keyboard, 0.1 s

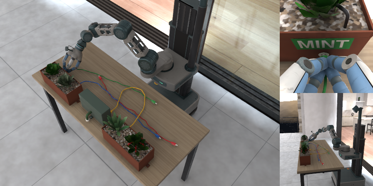R -505 1356 1287, -55 64 -54, -17 54 82, 0, tips 0 -7 160, 12 0 160, 0 10 160, -15 0 159. Camera 1415, -1 78 62, 100 1 0

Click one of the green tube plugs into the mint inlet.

> a2 r1 s1
